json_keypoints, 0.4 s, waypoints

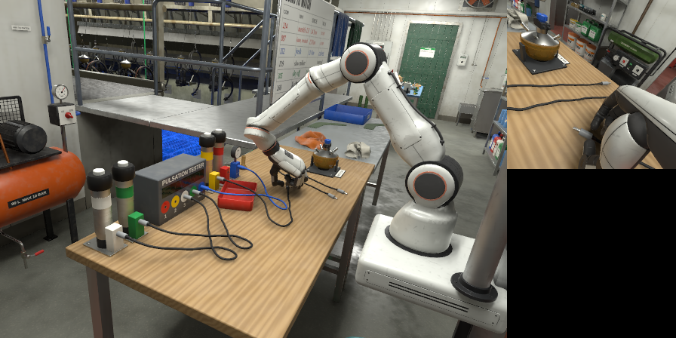R 532 -232 9, 10 -23 -97, -91 -42 0, 10, tips 24 45 155, 25 89 157, 9 62 105, -14 57 93, -30 56 85. Base. Camera 132 935 531, 40 -85 -35, -89 -45 8
{"arm": {"points": [519.4, -204.5, 125.0, 545.0, -225.3, 8.7, 518.1, -237.9, 8.8], "thumb": [24.1, 44.5, 154.5], "index": [24.6, 89.4, 157.0], "middle": [8.8, 61.5, 104.9], "ring": [-13.8, 57.1, 93.5], "little": [-30.5, 55.7, 84.6]}, "base": [0.0, 0.0, 0.000]}

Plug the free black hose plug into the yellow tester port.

{"arm": {"points": [520.1, -207.6, 110.8, 546.1, -228.7, -5.3, 519.0, -241.4, -5.2], "thumb": [24.5, 44.1, 155.1], "index": [24.5, 88.6, 156.8], "middle": [9.1, 61.7, 105.6], "ring": [-14.4, 56.8, 93.0], "little": [-30.2, 55.6, 84.7]}, "base": [0.0, -0.6, 0.000]}
